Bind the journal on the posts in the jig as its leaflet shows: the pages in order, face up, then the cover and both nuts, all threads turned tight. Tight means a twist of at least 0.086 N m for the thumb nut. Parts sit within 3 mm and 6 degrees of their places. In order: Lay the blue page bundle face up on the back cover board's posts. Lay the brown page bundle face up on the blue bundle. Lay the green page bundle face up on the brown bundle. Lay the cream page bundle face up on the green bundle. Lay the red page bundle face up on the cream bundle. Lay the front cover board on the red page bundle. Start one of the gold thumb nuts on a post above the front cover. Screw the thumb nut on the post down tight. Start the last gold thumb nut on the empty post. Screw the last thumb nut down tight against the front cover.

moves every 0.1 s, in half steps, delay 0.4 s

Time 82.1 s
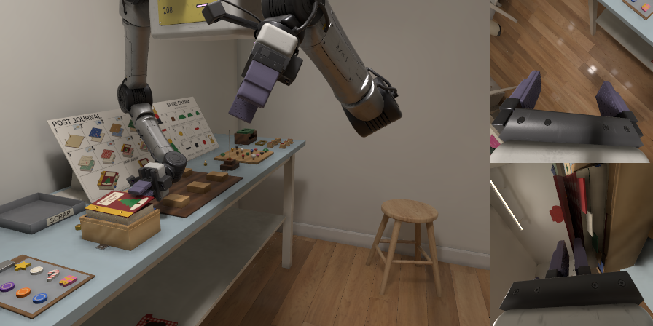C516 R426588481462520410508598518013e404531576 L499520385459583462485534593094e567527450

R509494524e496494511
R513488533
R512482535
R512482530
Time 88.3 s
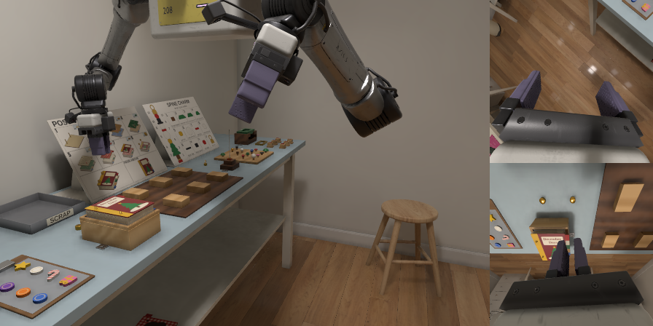C516 R396565506504600497527502596013e375511587 L499520385459583462485534593094e567527450

hold
hold
R500506500500488500516
R500512500500472500500
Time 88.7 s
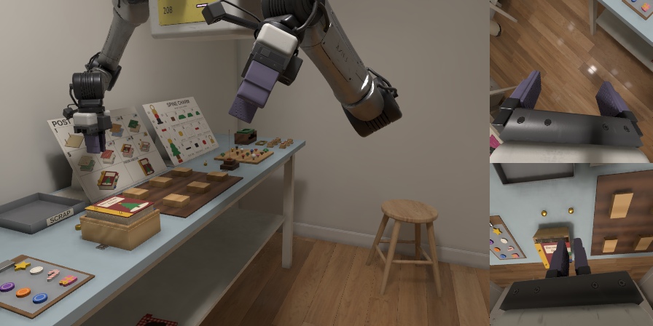C516 R394564507500600500531500595013e375511586 L499520385459583462485534593094e567527450

R500526500500454500500
R500540500500440500500
R500550500500432500500
R500554500500430500500
R500556500500430500500
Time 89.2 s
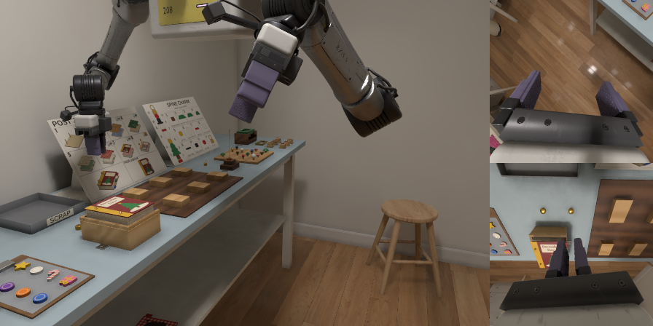C516 R394567507500600500511500599023e373510585 L499520385459583462485534593094e567527450

R500558500498430499500
R500560500498432499500
R499560502500432500500
R500558500500432500500e499512478
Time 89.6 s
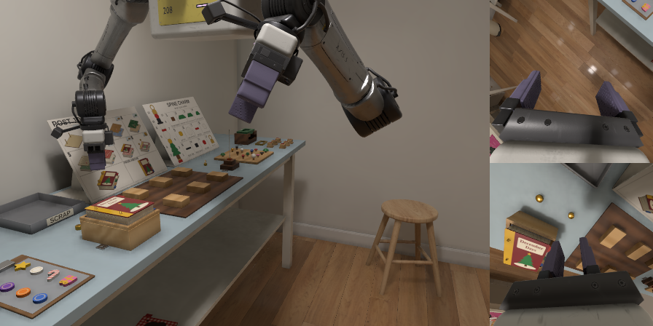C516 R394579507500600501460499592029e369510581 L499520385459583462485534593094e567527450

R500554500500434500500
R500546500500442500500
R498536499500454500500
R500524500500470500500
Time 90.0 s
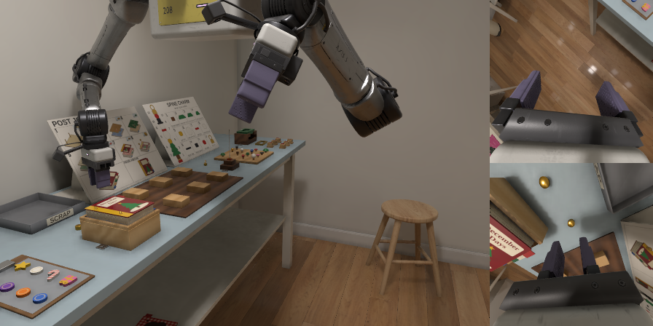C516 R394590507500600500424500565029e368511578 L499520385460583462485534593094e567527450

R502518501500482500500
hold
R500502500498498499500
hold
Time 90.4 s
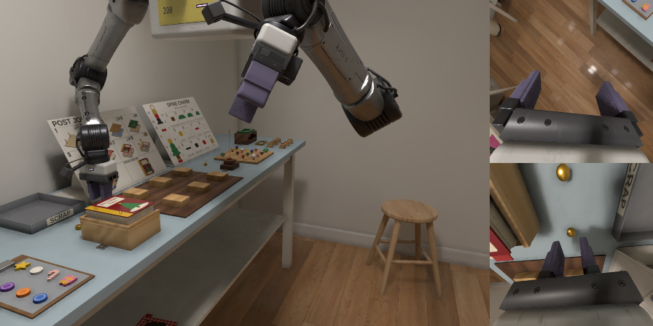C516 R393600507500600500405500530029e367513573 L499520385459583462485534593094e567527450

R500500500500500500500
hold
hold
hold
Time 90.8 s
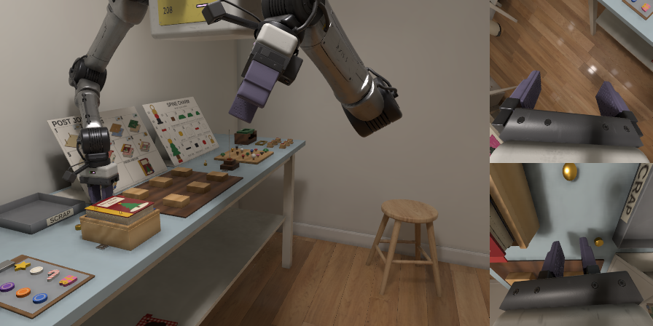C516 R394601507500600500403500524029e367513572 L499520385459583462485534593094e567527450

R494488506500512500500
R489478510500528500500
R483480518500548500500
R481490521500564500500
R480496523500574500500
